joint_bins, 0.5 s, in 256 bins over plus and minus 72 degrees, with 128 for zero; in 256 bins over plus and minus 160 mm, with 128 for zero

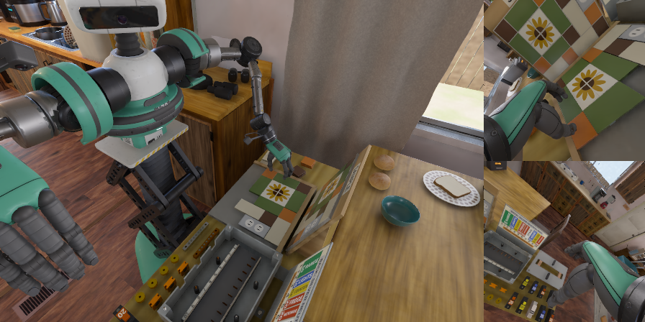R joints -5 94 48 103 93 -91 16, 408 -435 1291, 0 0 -100, 100 0 0, 96, tips 15 -12 123, 21 106 124, 4 106 125, -13 107 122, -28 104 102. L joints 80 75 -115 121 16 -39 78, 424 256 851, 9 0 -100, -98 16 -9, 57, tips 15 -11 124, 24 -83 126, 6 -83 126, -10 -40 66, -21 -39 59. Torso joints 323. Base. Camera 680 -458 1556, -39 64 -66, 85 53 2

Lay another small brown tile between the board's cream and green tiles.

128 128 128 128 128 128 128 255 128 128 128 128 128 128 128 128 128 128 128 128 128 128 128 148 124 113 95 203 155 46 152 128 128 128 128 128 128 128 128 128 128 128 128 128 128 128 128 128 128 128
